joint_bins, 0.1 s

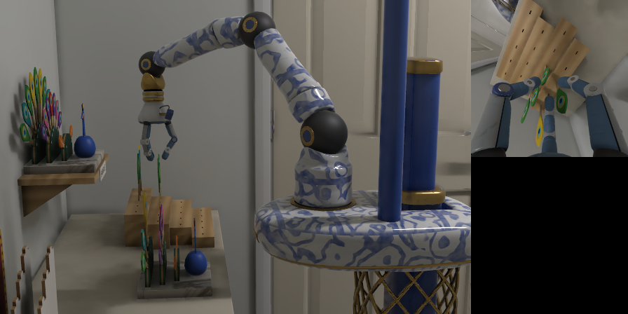R joints 59 39 33 80 -16 70 -26, 476 -306 1009, -1 11 -99, 100 1 -1, 34, tips 0 -25 147, 21 12 146, -22 12 146. Torso joints 551. Base. Camera 385 1615 1394, -7 -98 -20, -100 7 -1

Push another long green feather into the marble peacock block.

128 130 127 131 127 123 129 44 128 129 128 128 128 128 128 128 128 128 128 128 128
